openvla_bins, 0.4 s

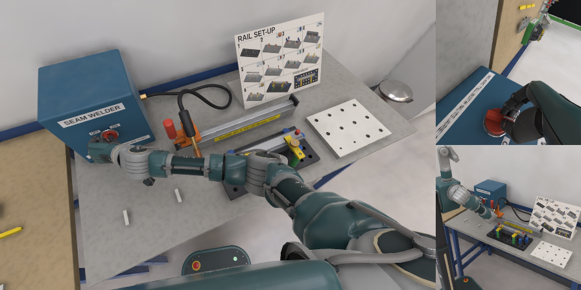R -360 -16 656, -34 -58 74, -91 39 -11, 3, tips 13 38 123, 23 55 125, 6 57 125, -10 42 57, -22 41 52. Base. Head -9 59. Camera 701, 0 -51 -86

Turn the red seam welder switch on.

131 127 129 107 84 153 0 128 128 128 128 128 128 128 128 128 128 129 127 128 129 127 128 128 128 128 128
